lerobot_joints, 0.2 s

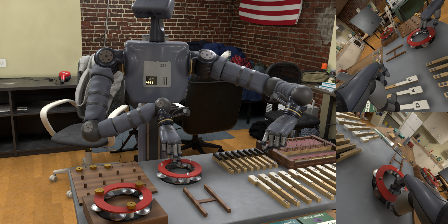R joints 35 12 -73 120 1 -99 62, 396 55 34, 7 0 -100, 97 24 7, 21, tips 14 30 124, 23 65 125, 5 66 125, -10 43 56, -22 42 51. L joints 55 63 -46 79 102 -75 -53, 559 385 131, 0 0 -100, -50 87 0, 31, tips 16 -15 107, 16 -79 108, 6 -44 74, -9 -40 66, -21 -39 59. Torso joints 672. Base. Camera 1655 -98 584, -96 9 -27, 9 100 3
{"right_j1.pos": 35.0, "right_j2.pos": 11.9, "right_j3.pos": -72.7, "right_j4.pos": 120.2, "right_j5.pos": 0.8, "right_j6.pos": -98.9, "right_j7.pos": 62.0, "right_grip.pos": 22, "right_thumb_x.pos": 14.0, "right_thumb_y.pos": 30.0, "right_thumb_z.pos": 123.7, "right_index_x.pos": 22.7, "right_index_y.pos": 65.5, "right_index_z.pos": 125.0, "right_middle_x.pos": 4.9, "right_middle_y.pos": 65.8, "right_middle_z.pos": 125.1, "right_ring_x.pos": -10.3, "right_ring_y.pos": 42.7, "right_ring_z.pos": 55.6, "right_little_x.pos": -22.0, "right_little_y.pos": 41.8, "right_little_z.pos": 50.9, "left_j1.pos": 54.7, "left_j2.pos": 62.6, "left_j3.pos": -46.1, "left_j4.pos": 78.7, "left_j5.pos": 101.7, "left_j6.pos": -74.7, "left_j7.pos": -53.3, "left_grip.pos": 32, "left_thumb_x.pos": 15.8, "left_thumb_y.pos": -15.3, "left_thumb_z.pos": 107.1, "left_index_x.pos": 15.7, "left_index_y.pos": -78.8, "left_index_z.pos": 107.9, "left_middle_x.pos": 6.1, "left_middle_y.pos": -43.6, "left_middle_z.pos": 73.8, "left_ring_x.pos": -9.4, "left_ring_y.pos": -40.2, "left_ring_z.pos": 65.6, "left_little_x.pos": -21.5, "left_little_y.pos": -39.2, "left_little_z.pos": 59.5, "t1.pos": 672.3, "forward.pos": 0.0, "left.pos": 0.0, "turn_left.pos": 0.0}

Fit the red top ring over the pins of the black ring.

{"right_j1.pos": 34.8, "right_j2.pos": 11.9, "right_j3.pos": -72.9, "right_j4.pos": 120.0, "right_j5.pos": 0.5, "right_j6.pos": -98.7, "right_j7.pos": 62.2, "right_grip.pos": 6, "right_thumb_x.pos": 16.9, "right_thumb_y.pos": 55.0, "right_thumb_z.pos": 113.7, "right_index_x.pos": 21.4, "right_index_y.pos": 52.1, "right_index_z.pos": 120.1, "right_middle_x.pos": 5.4, "right_middle_y.pos": 52.5, "right_middle_z.pos": 119.1, "right_ring_x.pos": -10.7, "right_ring_y.pos": 42.2, "right_ring_z.pos": 55.9, "right_little_x.pos": -21.6, "right_little_y.pos": 41.8, "right_little_z.pos": 51.0, "left_j1.pos": 54.7, "left_j2.pos": 62.6, "left_j3.pos": -46.1, "left_j4.pos": 78.7, "left_j5.pos": 101.7, "left_j6.pos": -74.7, "left_j7.pos": -53.3, "left_grip.pos": 32, "left_thumb_x.pos": 15.7, "left_thumb_y.pos": -15.0, "left_thumb_z.pos": 106.9, "left_index_x.pos": 15.4, "left_index_y.pos": -78.9, "left_index_z.pos": 107.9, "left_middle_x.pos": 6.1, "left_middle_y.pos": -43.5, "left_middle_z.pos": 73.4, "left_ring_x.pos": -9.5, "left_ring_y.pos": -40.3, "left_ring_z.pos": 65.6, "left_little_x.pos": -21.3, "left_little_y.pos": -39.2, "left_little_z.pos": 59.5, "t1.pos": 672.3, "forward.pos": 0.0, "left.pos": 0.0, "turn_left.pos": 0.0}
